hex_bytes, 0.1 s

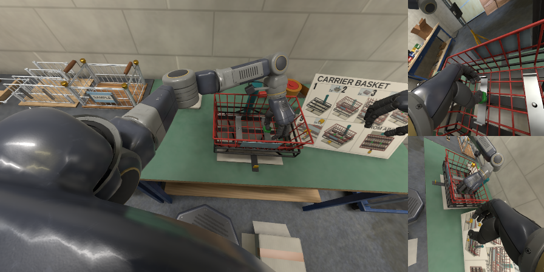R 478 339 238, 0 100 0, -74 0 67, 30, tips 15 24 124, 21 70 125, 4 69 125, -13 70 122, -27 72 109. L 260 494 332, 2 100 -3, -45 4 89, 27, tips 17 -32 120, 25 -75 127, 6 -73 126, -10 -40 66, -21 -39 60. Base. Head 28 58. Camera 618, 0 85 53, 100 0 0

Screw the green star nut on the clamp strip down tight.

800800800800800800AFF8008008008008008008008008008008008008008008007F98157FA7F27F47FB634800800800800800800800800800800800800800800800800800800800800
